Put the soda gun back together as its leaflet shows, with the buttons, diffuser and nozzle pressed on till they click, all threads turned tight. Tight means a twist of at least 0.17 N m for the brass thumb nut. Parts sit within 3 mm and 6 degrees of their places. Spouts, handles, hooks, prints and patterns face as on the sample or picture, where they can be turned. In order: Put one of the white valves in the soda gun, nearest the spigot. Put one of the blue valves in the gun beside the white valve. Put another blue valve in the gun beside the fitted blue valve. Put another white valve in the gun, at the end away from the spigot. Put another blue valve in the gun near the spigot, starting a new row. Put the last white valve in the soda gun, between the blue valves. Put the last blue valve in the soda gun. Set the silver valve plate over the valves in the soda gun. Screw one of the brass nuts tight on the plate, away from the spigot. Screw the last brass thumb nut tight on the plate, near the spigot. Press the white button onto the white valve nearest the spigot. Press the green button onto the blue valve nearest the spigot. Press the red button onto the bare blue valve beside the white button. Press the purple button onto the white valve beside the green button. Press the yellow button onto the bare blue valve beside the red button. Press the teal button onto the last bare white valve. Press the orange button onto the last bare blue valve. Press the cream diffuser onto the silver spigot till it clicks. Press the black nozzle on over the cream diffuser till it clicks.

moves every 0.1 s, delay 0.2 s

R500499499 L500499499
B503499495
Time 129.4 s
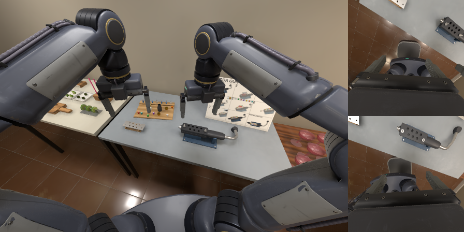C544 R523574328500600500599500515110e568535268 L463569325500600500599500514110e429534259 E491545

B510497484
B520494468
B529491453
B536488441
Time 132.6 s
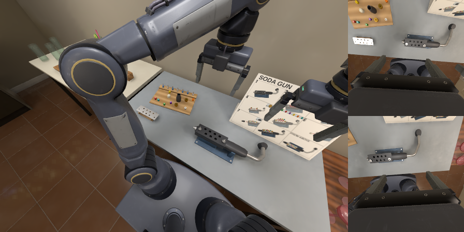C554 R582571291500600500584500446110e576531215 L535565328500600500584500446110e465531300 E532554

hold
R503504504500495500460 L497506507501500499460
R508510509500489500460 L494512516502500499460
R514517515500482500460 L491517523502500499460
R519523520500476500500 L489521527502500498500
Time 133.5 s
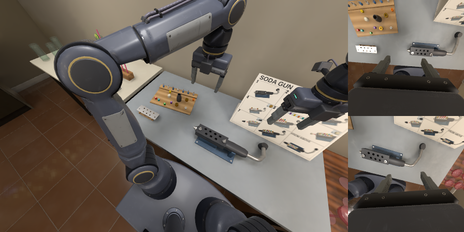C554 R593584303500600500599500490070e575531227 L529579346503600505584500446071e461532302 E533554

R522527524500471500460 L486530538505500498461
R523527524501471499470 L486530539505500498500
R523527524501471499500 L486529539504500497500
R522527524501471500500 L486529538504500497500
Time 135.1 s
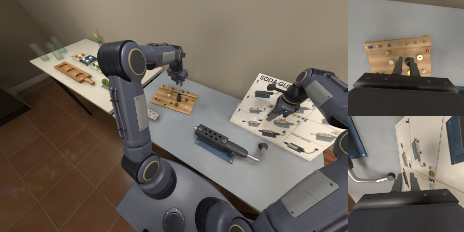C554 R621622334500600500559500581020e589547264 L509624404516596524584500445018e468541323 E533554

R500499499 L500499499
hold
hold
hold
R499499498 L500499498
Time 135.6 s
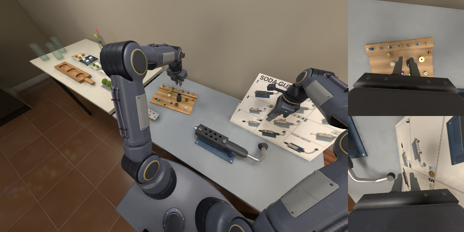C554 R621622334500600500559500581020e589547264 L509625405516596524584500445018e468541323 E533554

hold
L500498498
hold
hold
hold
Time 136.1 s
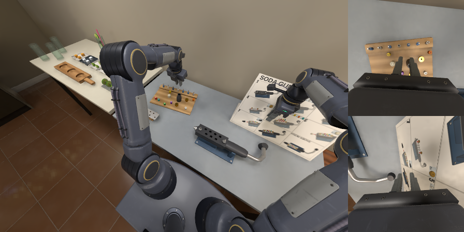C554 R621622334500600500559500581020e589547264 L509624404516596524584500445018e468541323 E533554

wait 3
R496497492 L506501498
R491494484500501500500 L515503498
R487491473500504499500 L527506497
R487490463500507500500e488480468 L536508496
R492491455500513500500 L542510495
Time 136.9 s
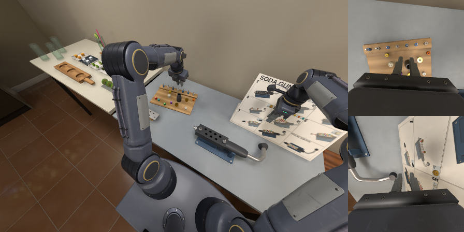C554 R618620330500600500560500580020e587543257 L514626404516596524584500445018e471542325 E533554

R499493450500520500500 L543513497
R505494448500524500500 L535520502
R507495449500525501500 L523525506
R508496449499525501500 L512526506
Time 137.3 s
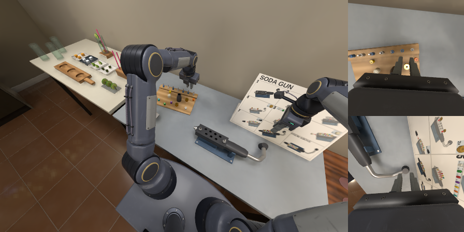C554 R616617310500600501577499564020e583535240 L531631403516596524584500445018e483546329 E533554

R508496448499525500500 L504525504501499499500
R508495449500525500500 L500518502
R508495448500526500500 L499512500
R508495449499526500500 L499505499
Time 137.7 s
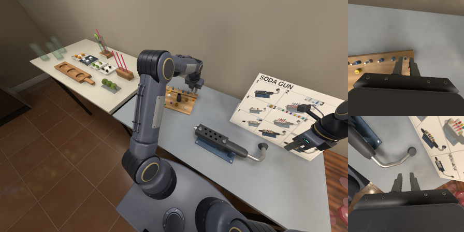C554 R619615288500600500595500531020e580532221 L536643405516596525584500446018e487551334 E533554

R508496450499525500500 L499501499
R508496450499525500500
R508496449499525500500
R507495452500523500500
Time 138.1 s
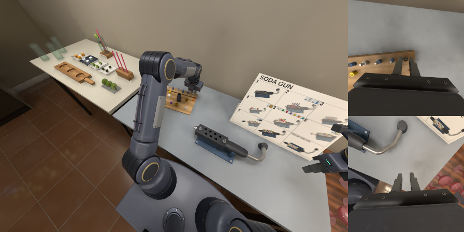C554 R623614266500600500600500492020e577534203 L536645406516595525584500446018e487552334 E533554

R506496456500521500500
R505497465499517500500
R504497473499514500500
R503498478500511500500
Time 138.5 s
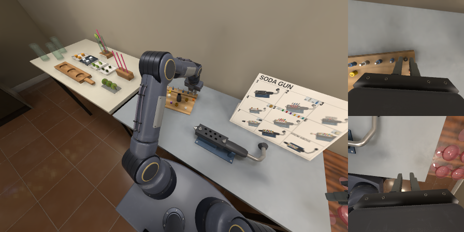C554 R626612246500600500591500459020e571537191 L536645406516595525584500446018e487552334 E533554

R502498483500508500500
R501499490500505500500
hold
hold
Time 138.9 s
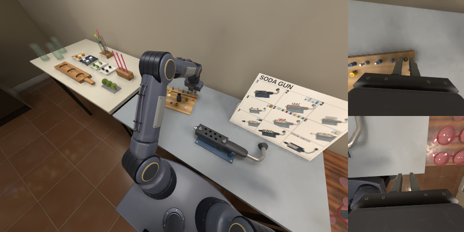C554 R628611238500600500584500446020e569538188 L536645406516595525584500446018e487552334 E533554

hold
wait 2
R498499500 L499499500
hold
L499500500
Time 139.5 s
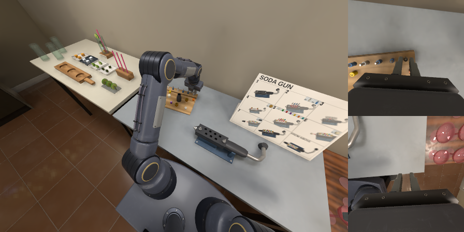C554 R628612237500600500584500445020e568538188 L536645406516595525584500446018e487552334 E533554

hold
hold
hold
L499499499
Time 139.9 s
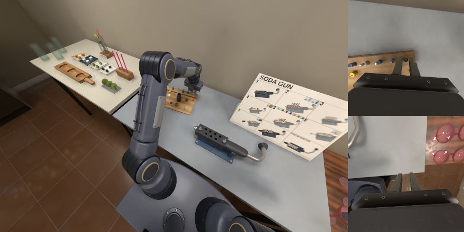C554 R627612238500600500584500445020e568538188 L536645406516595525584500446018e487552335 E533554

hold
hold
L499499500500500500482
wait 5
L499498499
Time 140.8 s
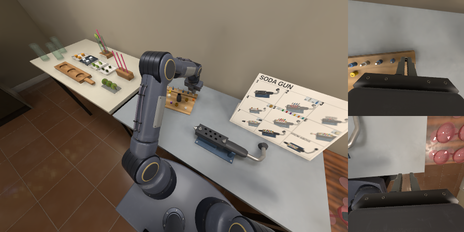C554 R627612238500600500584500445020e568538188 L536645406516595525584500446006e487552335 E533554

L499491499
L500482498
L500469493
L500460487
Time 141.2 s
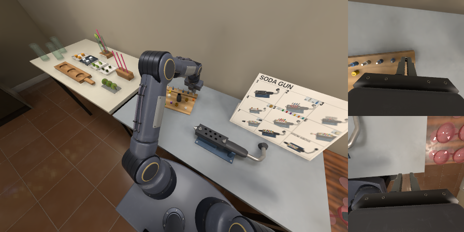C554 R627612238500600500584500445020e568538188 L536641406516595525584500446006e487550333 E533554

L501460475
L502468464
L503477454
L503486449
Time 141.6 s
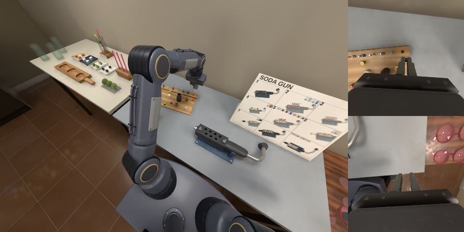C554 R627612238500600500584500445020e569538188 L537625396516595525584500446006e482542323 E533554

L503490448
L503491448
L503492447
L503492448
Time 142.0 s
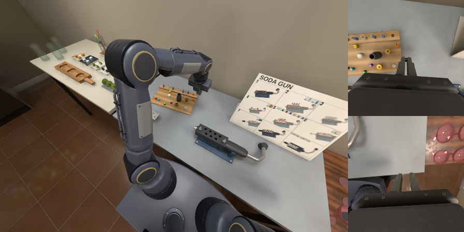C554 R627612238500600500584500445020e569538188 L538620374516595526584500446006e474534311 E533554

L503491447
L503491448
L503491449
L503492448
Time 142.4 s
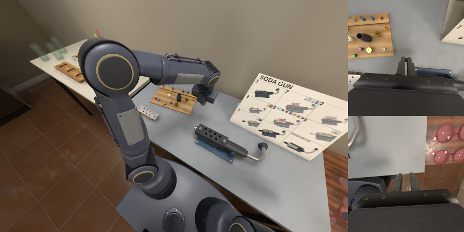C554 R627612238500600500584500445020e569538188 L540617351516595526584500446006e466531302 E533554

L503494450
L503498456
L502510470
L500521485
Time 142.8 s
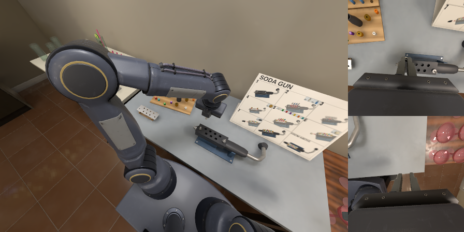C554 R627612238500600500584500445020e569538189 L542614330516595526584500446006e461530297 E533554

L500520495
L499513499
L499506500
hold
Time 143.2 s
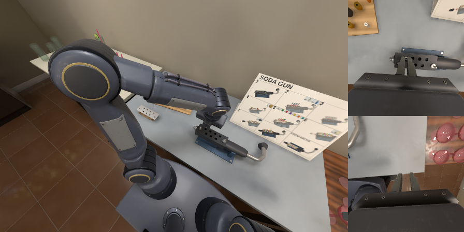C554 R627612238500600500584500445020e569538188 L542622326516595525584500446006e464530297 E533554

L499500500
hold
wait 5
L499504499
L498508499
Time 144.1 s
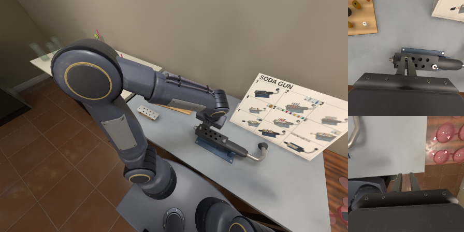C554 R627612238500600500584500445020e569538188 L542623326516595525584500446006e464530298 E533554

L498509500
L499508500
L499510500
L499512499
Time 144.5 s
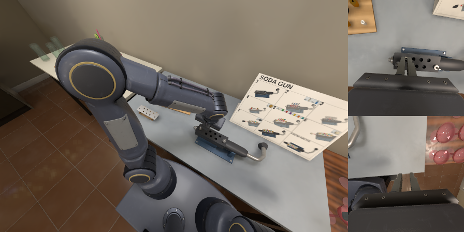C554 R627612238500600500584500445020e569538188 L542626326516595525584500446006e466530298 E533554

L499512500
L498511500
L498504500
L498500500
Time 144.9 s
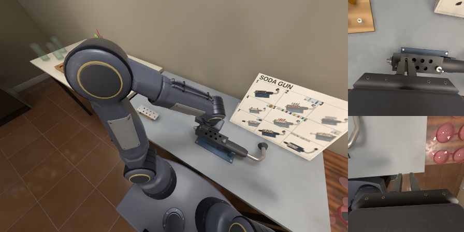C554 R628612238500600500584500445020e569538189 L542630326517595526584500446006e468530298 E533554

hold
hold
hold
L498499500500500500513
hold
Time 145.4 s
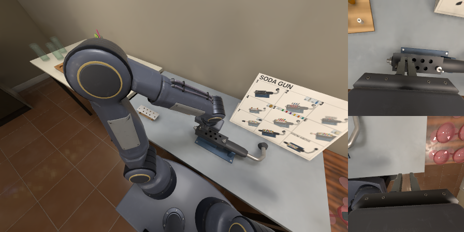C554 R627612238500600500584500445020e569538188 L542630326517595525584500446006e468530298 E533554

hold
hold
hold
hold
L500495499
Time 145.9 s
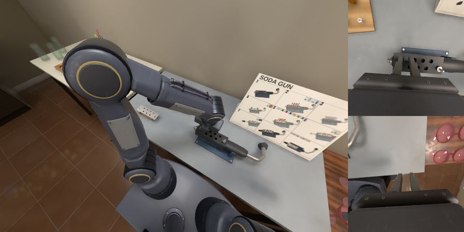C554 R627612238500600500584500445020e569538188 L541629326516595525584500446019e468530298 E533554

L500487499
L498479505
L495475516
L493481530
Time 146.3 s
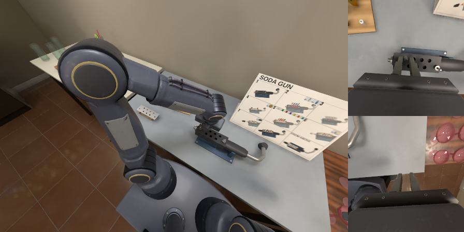C554 R627612238500600500584500445020e569538188 L541624326517595525584500446019e465530298 E533554

L491495543
L488505551
L488508552
L488508552500500500500
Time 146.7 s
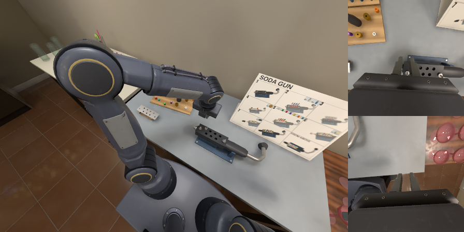C554 R627612238500600500584500445020e569538188 L538621344516595525584500446019e464531301 E533554

L488508553
L488508552
L488507552
L488507553
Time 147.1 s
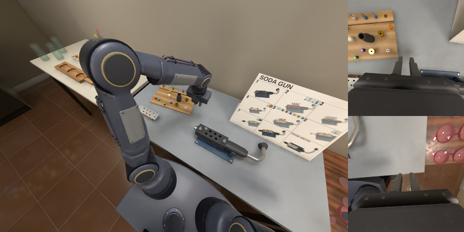C554 R627612238500600500584500445020e569538188 L533625366516596524584500446019e469533308 E533554

L488507552
L489508551
L489507551
L490511548
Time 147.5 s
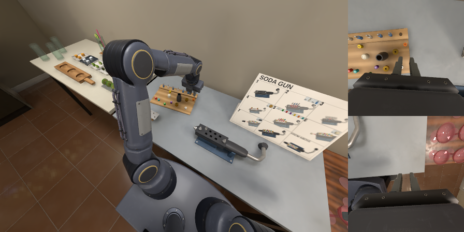C554 R627612238500600500584500445020e569538188 L529628390516596524584500446019e475539320 E533554

L493518541
L497524529
L501528517
L502525507
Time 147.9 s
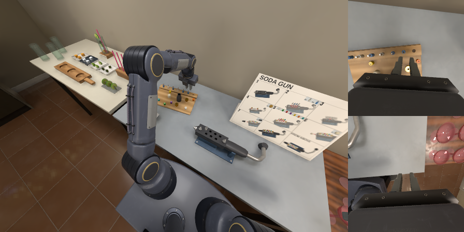C554 R627612238500600500584500445020e569538188 L526636408516596524584500446019e480548332 E533554

L501517501
L499510499
L499504499
hold
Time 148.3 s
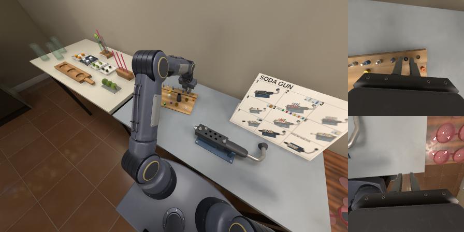C554 R627612238500600500584500445020e568538188 L527644410516595525584500446019e482551336 E533554

hold
hold
hold
hold
L499499499500500500481
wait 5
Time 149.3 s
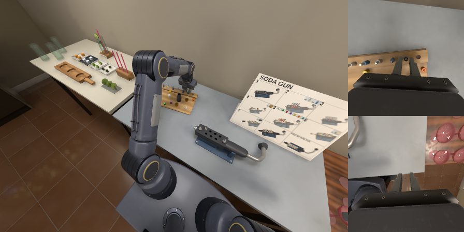C554 R627612238500600500584500445020e569538188 L527645410516596525584500446010e482551336 E533554

hold
hold
L500495500
L500487500
L500476496
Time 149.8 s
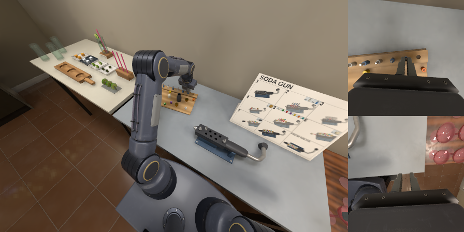C554 R627612238500600500584500445020e569538188 L527644410516596525584500446006e482551335 E533554

L501465491
L503460481
L506462470
L509473461
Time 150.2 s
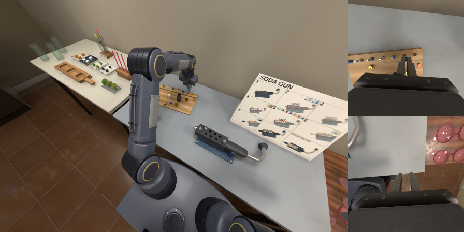C554 R627612238500600500584500445020e569538188 L528631406516595525584500446006e479545329 E533554

L510482454
L511489450
L511492450
L511492450
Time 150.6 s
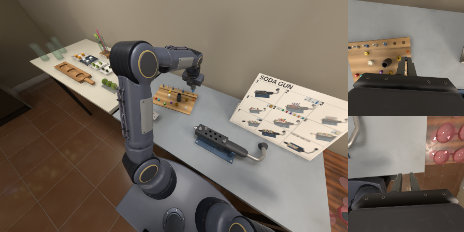C554 R627612238500600500584500445020e569538188 L532622387516595525584500446006e475537317 E533554

L511492450
L511492449
L511493450
L511492449
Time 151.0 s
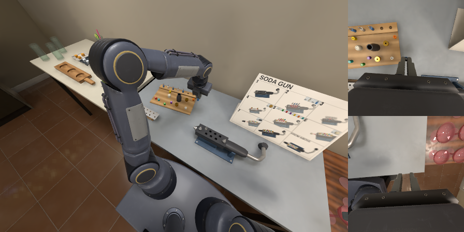C554 R627612238500600500584500445020e569538188 L537619365516595525584500446006e470533307 E533554

L510492450
L511493449
L511494449
L511496451
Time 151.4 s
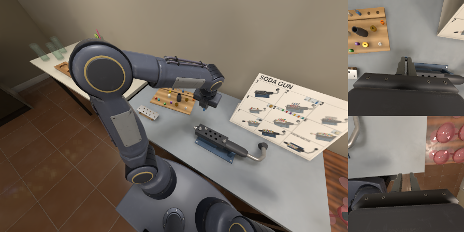C554 R627612238500600500584500445020e569538188 L542616343516595525584500446006e465531301 E533554

L510500454
L508508464
L504518479
L501522491
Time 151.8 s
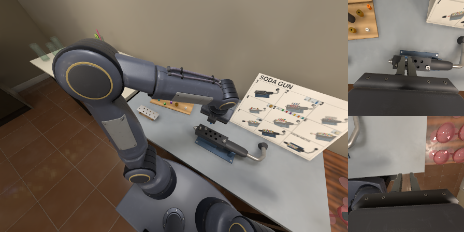C554 R627612238500600500584500445020e569538189 L547616324516595525584500446006e466530297 E533554

L499517498
L499509500e506499498
L499504500
hold
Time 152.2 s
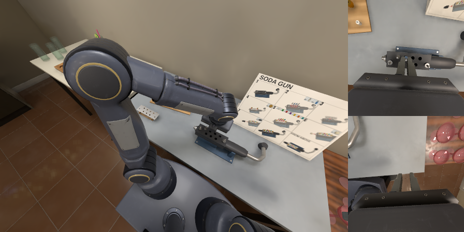C554 R627612238500600500584500445020e569538188 L547624322516596525584500446006e469530297 E533554

hold
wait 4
L498502500
L498506501
L498508501
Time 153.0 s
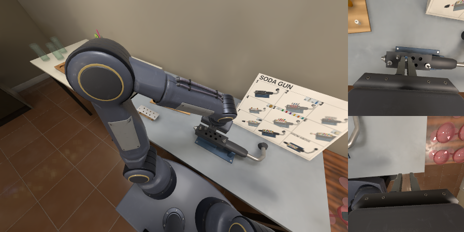C554 R627612238500600500584500445020e569538188 L547624322516596525584500446006e470530297 E533554

L499508500
L499509500
L498511500
L498512500
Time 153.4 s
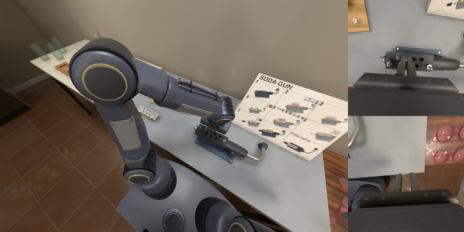C554 R627612238500600500584500445020e569538189 L547627322516595525584500446006e472530297 E533554

L499511500
L499504500
L498500500
L498499500
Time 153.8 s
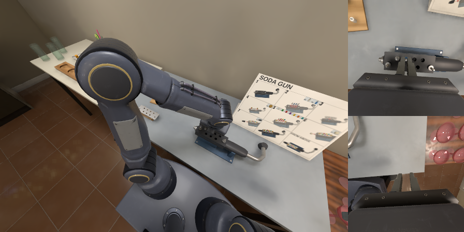C554 R628612238500600500584500445020e569538189 L547630322517595525584500446006e473530297 E533554

hold
hold
L499499500500500501513
hold
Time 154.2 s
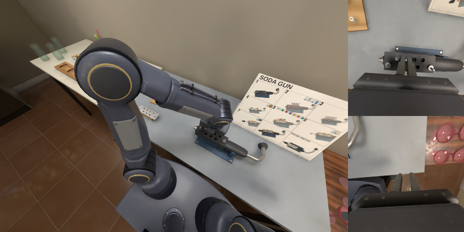C554 R627612238500600500584500445020e569538188 L547630322517595525584499446006e473530297 E533554

hold
hold
hold
hold
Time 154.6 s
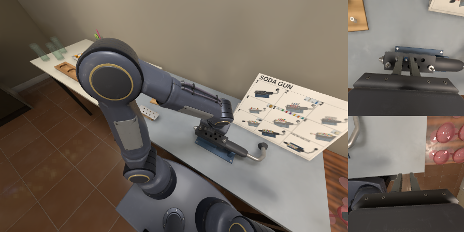C554 R627612238500600500584500445020e569538188 L547630322516596525584500446019e473530297 E533554

L499495500
L499487500
L497479505
L493475514
L489481527
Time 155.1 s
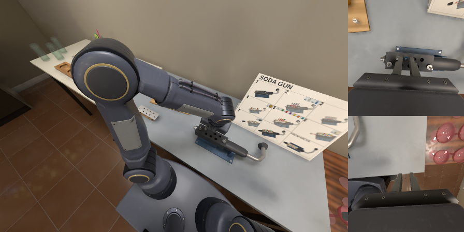C554 R627612238500600500584500445020e569538189 L546625323516596525584500445019e470530297 E533554

L485494541
L482504549
L481507551
L481507550
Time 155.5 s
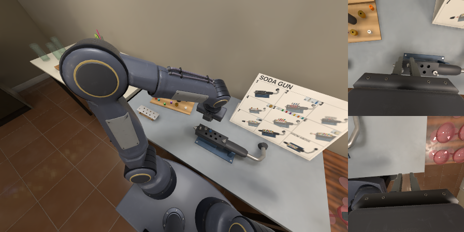C554 R627612238500600500584500445020e569538188 L541621339516596524584500446019e466531300 E533554

L481507551
L481507550
L481506549
L481506549
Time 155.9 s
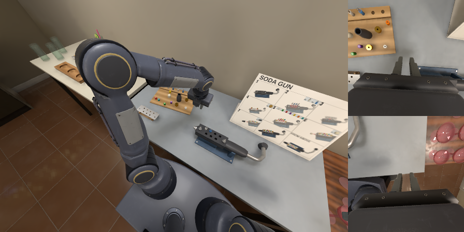C554 R627612238500600500584500445020e569538188 L533624361516596524584500446019e468532306 E533554

L482506550
L482507549
L481507549
L481506550
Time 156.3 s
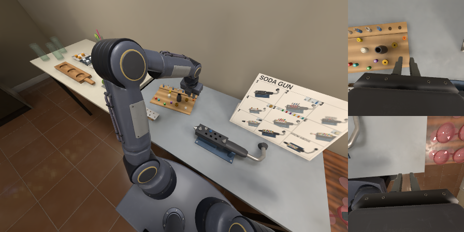C554 R627612238500600500584500445020e569538188 L526627383516596524584500445019e471536315 E533554

L481506550
L485510545
L489517539
L494524529
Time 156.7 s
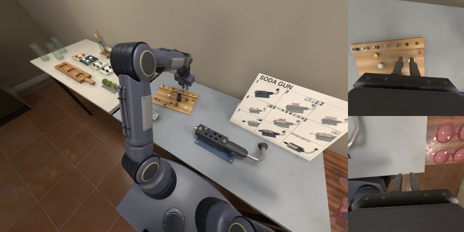C554 R627612238500600500584500445020e569538188 L518631405516596524584500446019e475544327 E533554

L500528515
L502524506
L501517502
L499510500
